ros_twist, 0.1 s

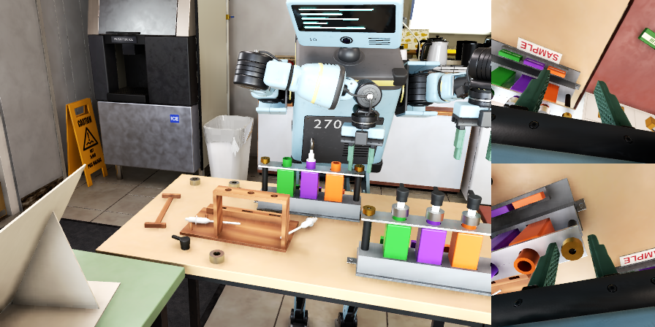R 405 18 153, 0 1 -100, 25 97 1, 40. L 561 250 251, 0 0 -100, 2 100 0, 62. Base. Camera 1571 -187 576, -94 -9 -34, -10 99 0

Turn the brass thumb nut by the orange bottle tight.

right_twist: {linear: {x: 0.000, y: 0.000, z: -0.006}, angular: {x: -0.04, y: 0.00, z: 2.09}}
right_gripper: {position: 0.040}
left_twist: {linear: {x: 0.000, y: 0.000, z: 0.000}, angular: {x: 0.00, y: 0.00, z: 0.00}}
left_gripper: {position: 0.062}
cmd_vel: {linear: {x: 0.000, y: 0.000}, angular: {z: 0.00}}
